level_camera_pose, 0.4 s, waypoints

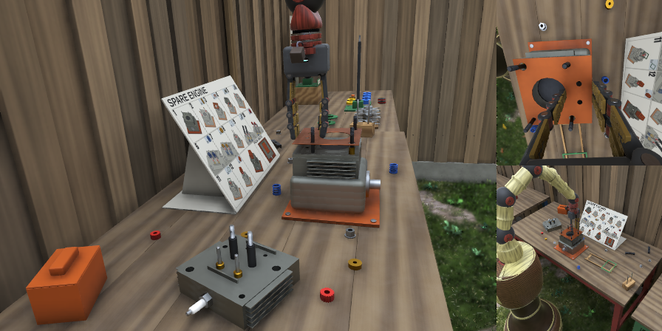R 122 207 821, 1 100 -1, -95 1 32, 48. Base. Camera 381, -2 33 94, 100 7 0
R530552455501600499405501532048 B500500500

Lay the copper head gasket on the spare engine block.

R531556455501600499405501532042
